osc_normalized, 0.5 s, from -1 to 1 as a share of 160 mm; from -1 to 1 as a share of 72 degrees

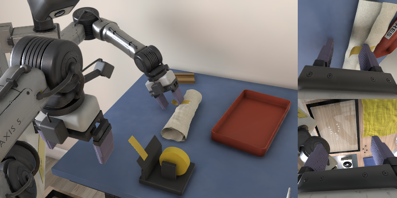R 203 -284 302, 12 17 -98, 80 -60 0, 94. L 518 197 41, 40 -30 -87, 69 -53 50, 56. Base. Camera 226 -755 669, 18 83 -53, 97 -23 -3

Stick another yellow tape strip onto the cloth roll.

[0.000, 0.000, 0.000, 0.000, 0.000, 0.000, -1.00, -0.092, 0.016, 0.207, -0.012, -0.014, 0.000, 0.53, 0.000, 0.000, 0.000]
